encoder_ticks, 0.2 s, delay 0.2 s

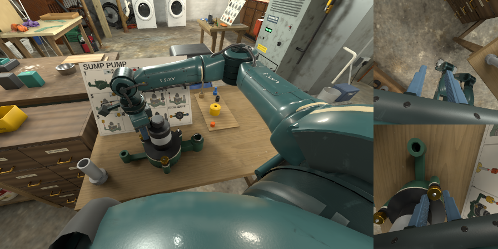R joints 89 25 -95 95 -92 86 -18, 459 -73 92, 0 -1 -100, 100 -3 0, 28. L joints 128 83 -104 115 -75 110 -129, 339 391 265, 0 0 -100, 29 -96 0, 36. Torso joints 358. Base. Head -31 47. Camera 98 -42 486, 59 -35 -73, -51 -86 0
3061,2337,971,3134,1006,3024,1844,28,3510,2990,868,3358,1200,3302,583,36,358,0,0,2048,1696,2580

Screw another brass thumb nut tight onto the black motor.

3059,2330,975,3132,1006,3018,1849,15,3510,2991,868,3358,1199,3302,582,36,358,0,0,2048,1697,2580
